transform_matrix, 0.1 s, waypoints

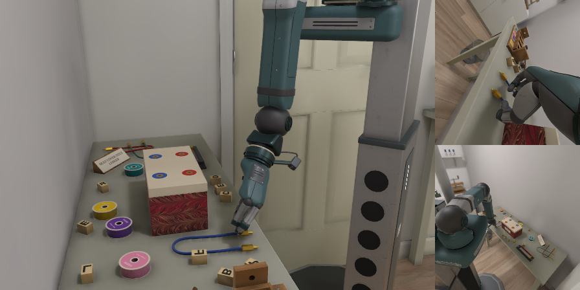R 83 565 821, 37 20 -90, -47 88 1, 15, tips 17 26 106, 17 67 107, 6 44 75. Base. Camera -278 1175 1241, 52 -79 -32, -84 -55 -2
matrix: -0.801 -0.467 0.374 0.083 -0.421 0.884 0.203 0.565 -0.426 0.005 -0.905 0.821; gripper: 0.015; thumb: 0.017 0.026 0.106; index: 0.017 0.067 0.107; middle: 0.006 0.044 0.075
base: 0.000 0.000 0.000

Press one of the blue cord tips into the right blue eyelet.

matrix: -0.760 -0.511 0.400 0.078 -0.454 0.859 0.236 0.564 -0.465 -0.002 -0.885 0.800
base: 0.000 0.000 -0.001
